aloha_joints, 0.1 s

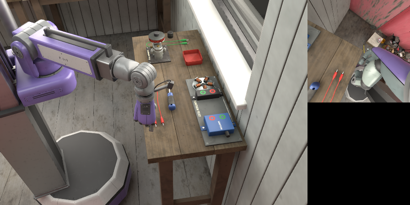R joints 53 93 38 -3 -92 63, 380 -401 127, 23 51 -83, -37 -74 -56, 7, tips 17 29 104, 18 67 105, 6 37 87, -9 31 78, -18 32 70. Torso joints 630. Camera 175 -1084 950, 21 66 -72, 93 -36 -6
[0.923, 1.622, 0.038, -0.059, -1.614, 1.097, 0.08, 0.017, 0.029, 0.104, 0.018, 0.067, 0.105, 0.006, 0.037, 0.087, -0.009, 0.031, 0.078, -0.018, 0.032, 0.070, 0.630]

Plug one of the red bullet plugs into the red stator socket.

[0.816, 1.595, 0.036, -0.158, -1.657, 1.433, 0.08, 0.017, 0.029, 0.104, 0.018, 0.067, 0.105, 0.006, 0.036, 0.088, -0.009, 0.031, 0.078, -0.018, 0.032, 0.071, 0.630]
